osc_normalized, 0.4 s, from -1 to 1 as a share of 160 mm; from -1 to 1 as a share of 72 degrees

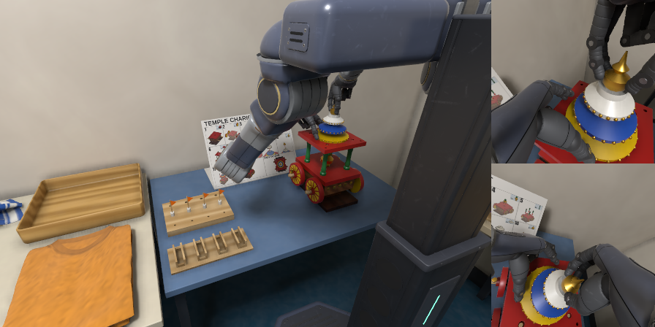R 413 -166 318, 0 0 -100, 88 -47 0, 23, tips 10 27 124, 26 63 125, 6 66 126, -10 43 56, -22 42 51. L 450 -138 224, -39 -52 -76, -74 67 -8, 96, tips 17 11 122, 24 -104 125, 7 -107 125, -10 -40 66, -22 -39 60. Base. Camera -343 458 625, 82 -30 -49, -35 -94 -2

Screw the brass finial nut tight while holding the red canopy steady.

[0.000, -0.013, 0.005, -0.001, -0.002, 0.172, 0.30, -0.007, -0.067, 0.008, 0.003, 0.061, 0.006, 0.001, 0.056, 0.007, 0.001, -0.004, 0.006, -0.001, -0.003, 0.013, 0.000, 0.000, 0.000, 0.000, 0.000, 0.000, -0.80, 0.000, 0.000, 0.000, 0.000, 0.000, 0.000, -0.002, 0.006, 0.002, 0.000, 0.000, 0.000, 0.000, 0.000, 0.000, 0.000, 0.000, 0.000]
